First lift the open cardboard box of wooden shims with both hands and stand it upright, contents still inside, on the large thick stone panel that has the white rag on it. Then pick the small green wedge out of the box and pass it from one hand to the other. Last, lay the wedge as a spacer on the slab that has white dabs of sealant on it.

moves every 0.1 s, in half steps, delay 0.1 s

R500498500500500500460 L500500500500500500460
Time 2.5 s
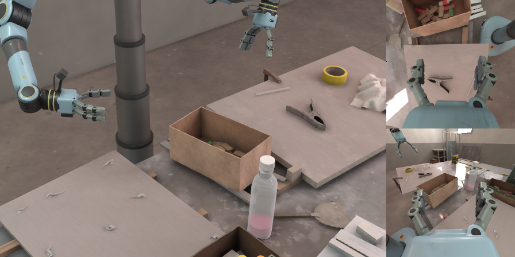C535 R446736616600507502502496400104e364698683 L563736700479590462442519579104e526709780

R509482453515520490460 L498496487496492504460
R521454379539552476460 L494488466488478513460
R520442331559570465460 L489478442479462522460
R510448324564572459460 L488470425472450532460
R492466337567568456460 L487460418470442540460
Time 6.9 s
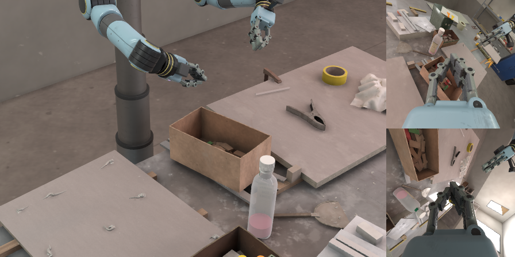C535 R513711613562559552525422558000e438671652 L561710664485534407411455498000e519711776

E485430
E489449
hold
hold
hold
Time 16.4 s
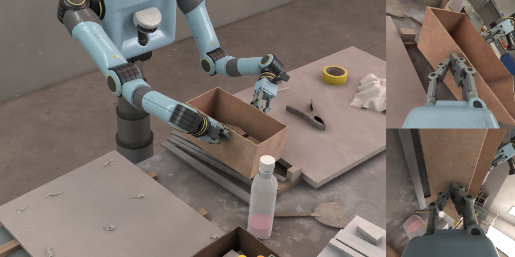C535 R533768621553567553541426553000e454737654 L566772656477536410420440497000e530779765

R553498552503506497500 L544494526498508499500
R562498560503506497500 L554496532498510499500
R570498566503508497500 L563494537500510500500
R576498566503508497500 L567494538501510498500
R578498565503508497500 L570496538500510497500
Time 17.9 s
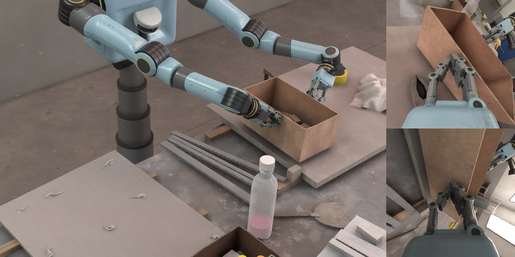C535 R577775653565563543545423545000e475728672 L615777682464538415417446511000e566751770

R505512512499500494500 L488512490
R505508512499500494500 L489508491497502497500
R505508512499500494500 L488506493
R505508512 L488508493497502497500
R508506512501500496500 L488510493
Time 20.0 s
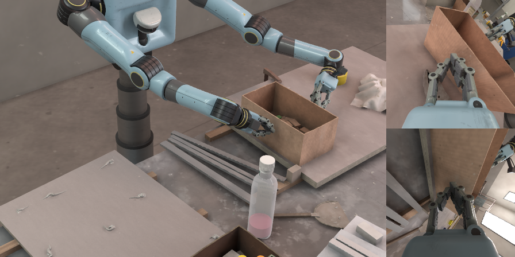C535 R572780649568560542540421547000e470742673 L620781686466538414414450512000e569746769

hold
hold
hold
L497500500
hold
hold
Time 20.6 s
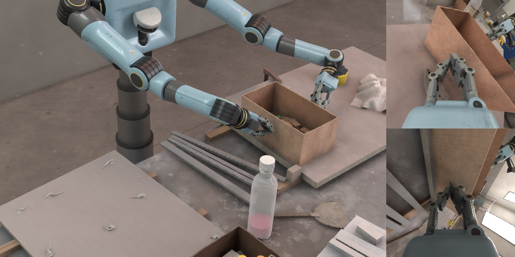C535 R571780649568560543540421547000e469742673 L620781686466538414414450512000e569746769

hold
R500498500
R500492500 L500492500e503488497
R500482500e500480500 L500482500e501476496
R498470499e500468500 L498468499e501464496
R497462500e498456499 L497460500e500454497
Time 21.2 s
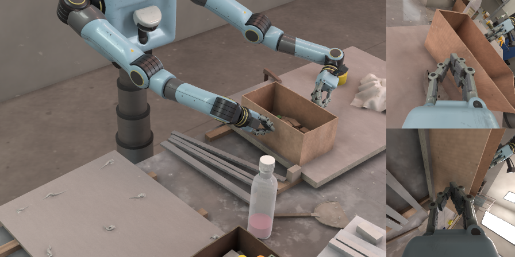C535 R572778649568560543540421547000e469740673 L621779686466538414414450512000e569744769

R499452502e500448500 L499450502e500446497
R499444502e500446500 L499444502e500446500
R499442502e500448500 L499444502e499450502
R500448500e500448500 L499450502e500448500
R500456500e498448499 L499454502e500448497
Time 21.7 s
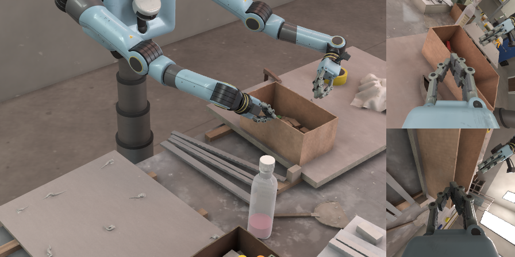C535 R571765649568560543540421547000e469727673 L620766686466538414414450512000e569732769

R498460499e500448497 L499458502e501446496
R497458500e498448499 L497456500e501446496
R499454502e500446500 L497454500e501444496
R499450502e500446500 L499450502500500500500e501444496
R500452500e501446498 L500454500e502442494
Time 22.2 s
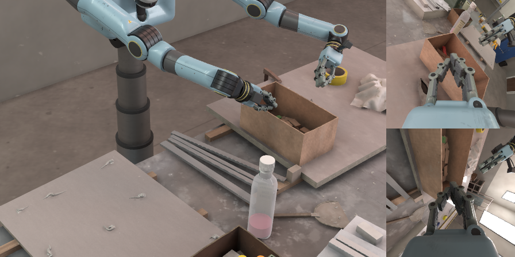C535 R571754649568560543540421547000e469714673 L620754686465538414414450512000e569718768

R500456500e501450498 L500456500e501448496
R500460500e501452498 L498460499e501452496
R497458500e500454500 L499458502e501454498
R497458500e500452500 L499458502e500448497
R499456502e500450500 L499456502e501448498
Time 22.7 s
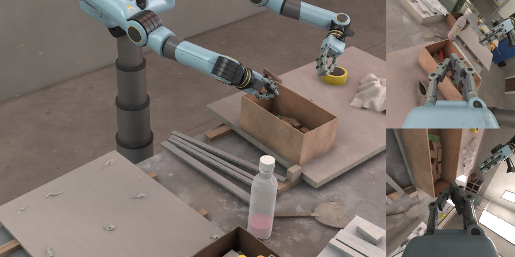C535 R571743649568560543540421547000e469701672 L620743686465538414414450513000e569705767

R499458502e501448498 L497456500e507428488
R500454500e501448498 L497454500e507424488
R498454499e501446498 L497452500e502440494
R498458499e501442496 L496458502e500448497
R499468502e502442494 L497466503e501448496
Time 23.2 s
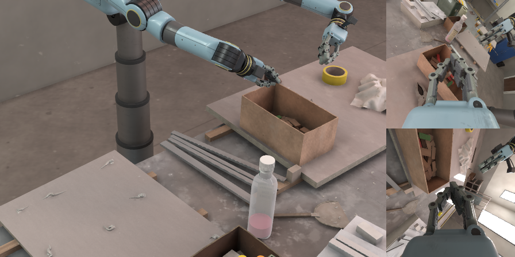C535 R571731649568560543540421547000e469687672 L620732686465538414414450513000e570689765

R499478502e503462497 L499478502e502464494
Re501486498
hold
hold
R500496500
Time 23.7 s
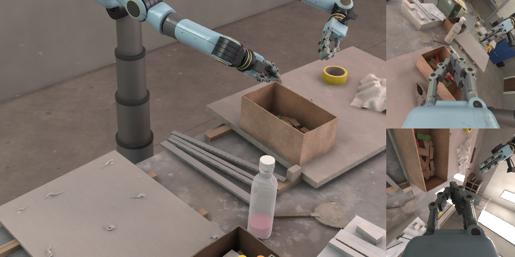C535 R571728649568560543540421547000e470679672 L620729686465538414414450512000e570682765

hold
R500498500500500500536 L496500499501502498532
R497498497 L482512500507512488500
R493496496 L463526498515522476500
R488496493 L442542498524534462500
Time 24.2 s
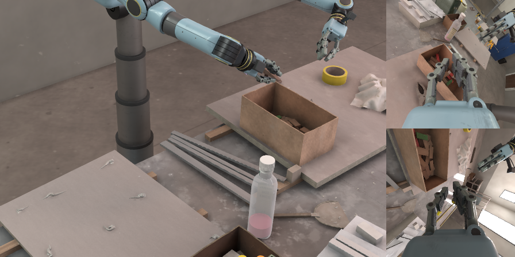C535 R571728649568560543540421547019e470678671 L618731686463543417412454515014e570684765

R488494493 L429550498530542455500
R488494490 L423556498534548447500
R488496490 L422558500535550446500
R486494491 L423558501535550446500
R485494493 L425558500535550446500
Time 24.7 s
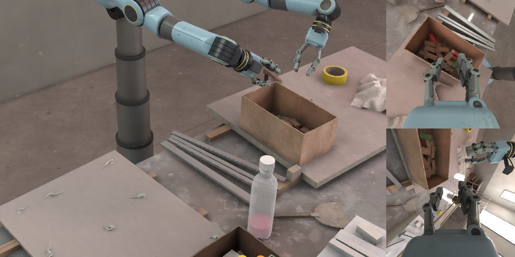C535 R568727646568560543540421547036e468683671 L600745685464578450411485542032e559700763

R485494490 L425558500535550446500
R486496488 L424556497535550446500
R488496490 L427554497535550446500
R489494491 L432552498535548449500
R490494494 L442542498530540457500
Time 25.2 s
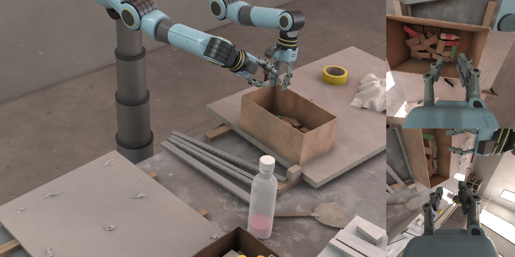C535 R565726644568560543540421547036e466686671 L582759685494599488435506576032e537714753

R491494495 L454530498523530467500
L474516499513518482500
hold
R502500501 L500500500501502498500
L500500500
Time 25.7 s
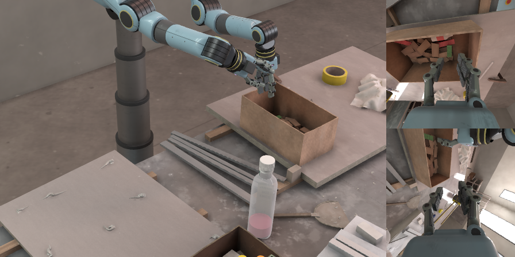C535 R564725643568560543540421547036e465688670 L574765685513599501452506587032e520719748

hold
hold
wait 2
R499498502
hold
hold
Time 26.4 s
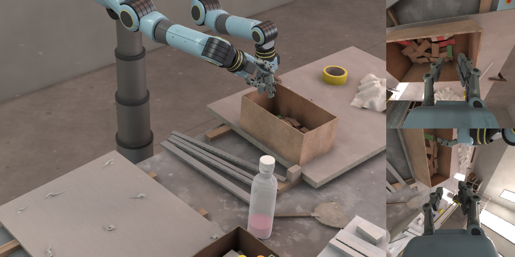C535 R564725642568560543540421547036e465687670 L574765685513599501452506587032e519719748

hold
L507528501
L513556500500498500500
L517578501501496498500
L518582500
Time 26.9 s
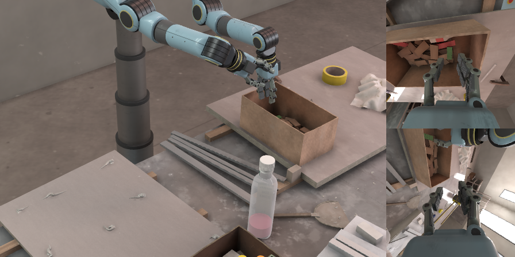C535 R564725643568560543540421547036e465688671 L576773685513599501451505587032e521719748

L516584503
R499498502 L513576503498500499500
L509560502
L507540501
L503526500
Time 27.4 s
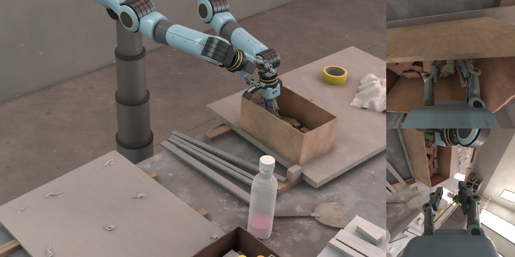C535 R564725643568560543540421547036e465688671 L579792685514599502450505586032e526716747

L503518500
L502510501
hold
L499502502
hold
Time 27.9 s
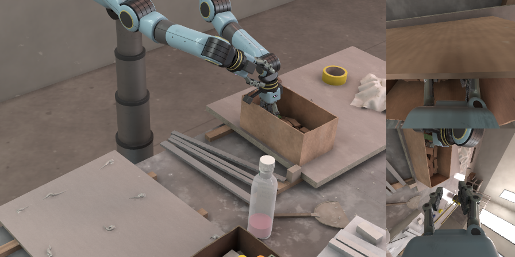C535 R564725643568560543540421547036e465688671 L580795685514599501450506586032e527714746

hold
L499502502500500500478
hold
hold
hold
hold
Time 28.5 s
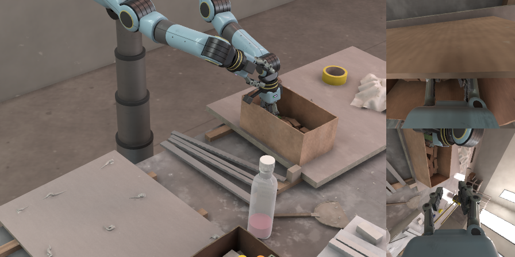C535 R564725643568560543540421547036e465688671 L580795685514599501450507586020e527714746

hold
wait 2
R499500502502500501494 L499500502
R495500503506500499500 L496490502
R491502505510502498500 L494474501
R484506507515502497500 L493450499
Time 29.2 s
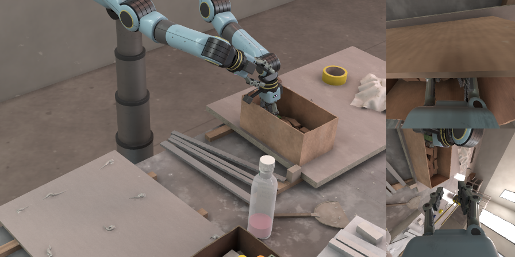C535 R563725643568559544540420546030e464688670 L580794685514599501450506586019e527715747

R478506508518500497500 L490428499
R466508506525500498500 L484404500
R454512508532502496500 L483386499500500503500
R439512504539502494500 L476382491494506510500
R426510501542502491500 L469388482482516522500
